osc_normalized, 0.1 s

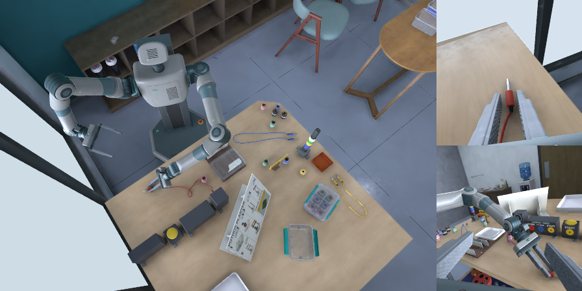R 411 -331 309, 50 84 -21, 78 -54 -33, 128. L 616 -225 17, 10 -74 -66, -99 -13 0, 28. Base. Camera 1199 113 1786, -40 8 -91, 22 97 -2

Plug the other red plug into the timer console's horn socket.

[0.000, 0.000, 0.000, 0.000, 0.000, 0.000, -1.00, 0.002, 0.002, -0.001, 0.000, 0.000, 0.000, 1.00, 0.000, 0.000, 0.000]
